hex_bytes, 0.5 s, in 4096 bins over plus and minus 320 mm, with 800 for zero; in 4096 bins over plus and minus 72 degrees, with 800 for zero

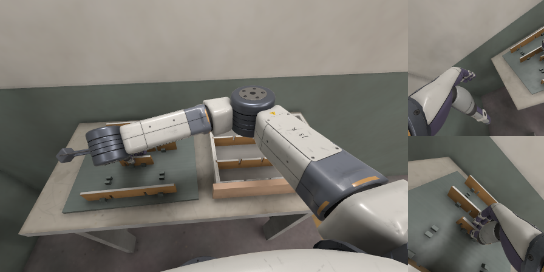R -237 478 311, 0 100 0, -24 0 97, 2, tips 15 38 124, 21 56 126, 4 53 126, -13 50 123, -27 51 109. L -556 205 139, 0 100 0, 19 0 -98, 96, tips 15 12 123, 21 -106 124, 4 -106 125, -13 -107 122, -28 -104 102. Base. Head -11 50. Camera 1354, 0 76 65, 100 0 0

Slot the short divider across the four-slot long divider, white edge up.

7FF800779800800800FFF8008008007FA7FB8048057FA7FA800800800800800800800800800800800800000800800800800800800800800800800800800800800800800800800800800
